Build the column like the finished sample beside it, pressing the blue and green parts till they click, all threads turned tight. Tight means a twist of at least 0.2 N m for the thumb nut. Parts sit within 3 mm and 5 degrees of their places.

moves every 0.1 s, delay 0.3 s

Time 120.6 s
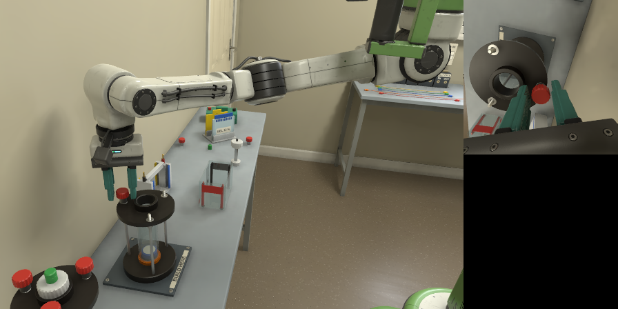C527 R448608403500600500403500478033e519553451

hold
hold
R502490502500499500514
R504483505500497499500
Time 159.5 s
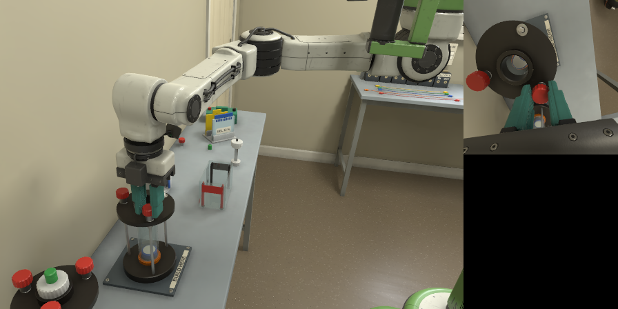C527 R464607390500600501589500454025e518541457

R498499500500557501500
R498499500500557501500e501500501
R498499500500557501500
R498499501500557501500e500499501
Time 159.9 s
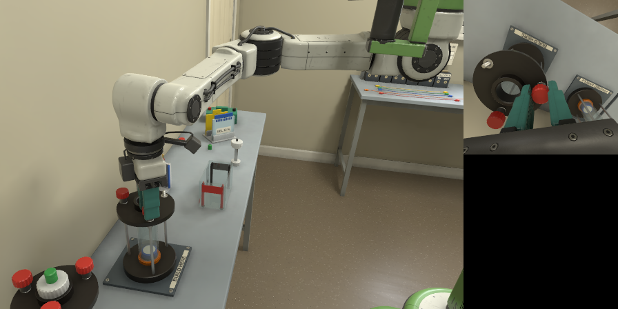C527 R464608390500600500526500403025e518541457

R498499501500558501500
R498499501500558501500e501498502
R498499501500557501500
R498499501500555501510e501497502
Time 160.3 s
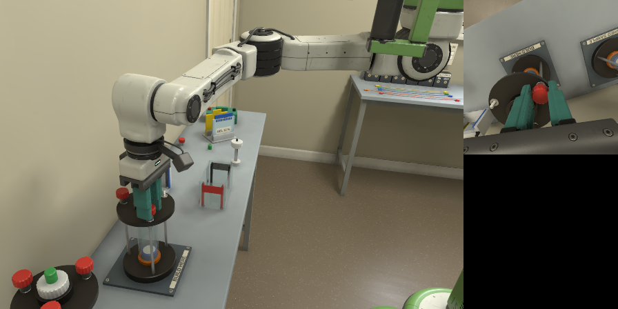C527 R464608390501600500447500415025e518541457

R499499501500546501507
R499499502500532501500
R499499501500507501500
R500500500500483501500
